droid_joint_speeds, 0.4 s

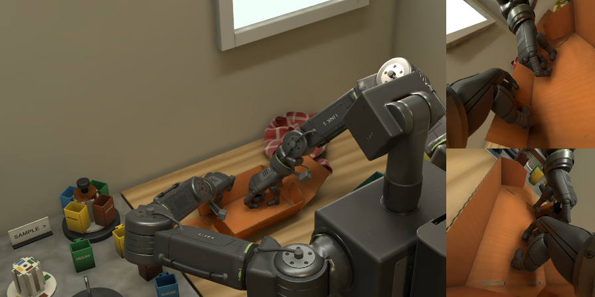R joints 108 23 -140 90 -31 16 131, 544 -53 -4, 1 1 -100, 38 92 1, 11, tips 13 23 87, 15 57 88, 5 36 61, -8 34 54, -18 33 49. L joints 89 33 -112 86 125 -9 -48, 603 24 28, 30 -28 -91, -35 86 -38, 26, tips 15 -12 91, 13 -65 91, 5 -37 63, -8 -34 56, -18 -33 50. Torso joints 623. Base. Camera -640 781 1186, 70 -43 -57, -55 -83 -5

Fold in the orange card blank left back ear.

[0.01, 0.00, 0.00, 0.01, 0.00, -0.01, 0.00, 0.79, 0.000, 0.000, 0.000, 0.000, 0.000, 0.000, 0.000, 0.000, 0.000, 0.000, 0.000, 0.000, 0.000, 0.000, 0.000, 0.00, 0.44, 0.32, 0.36, 0.01, -0.13, -0.08, 0.72, -0.001, -0.005, 0.001, 0.000, 0.000, 0.000, 0.000, 0.002, -0.002, 0.000, 0.000, 0.000, 0.000, 0.000, 0.000, 0.000, 0.000, 0.000, 0.000]
